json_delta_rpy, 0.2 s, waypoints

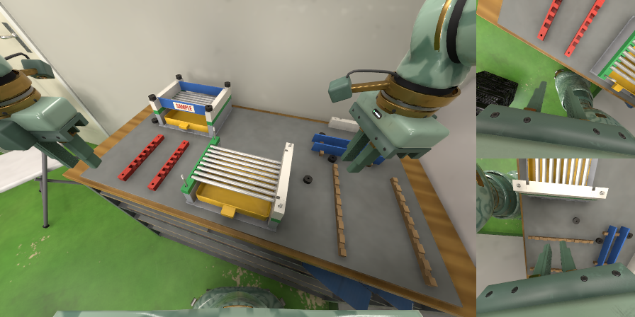R 374 -220 218, 0 0 -100, 100 -1 0, 17. L 375 300 220, 1 0 -100, -2 -100 0, 36. Base. Head 0 50. Camera 183 0 456, 64 0 -77, 0 -100 0

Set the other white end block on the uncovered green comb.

{"right": {"position": {"x": 20.1, "y": -15.6, "z": -7.8}, "rotation": {"roll": -0.5, "pitch": -1.3, "yaw": -1.3}, "grip": 0.20}, "left": {"position": {"x": -0.1, "y": -0.1, "z": 0.0}}, "base": {"forward": 0.1, "left": -0.2, "turn_left": 0.0}}
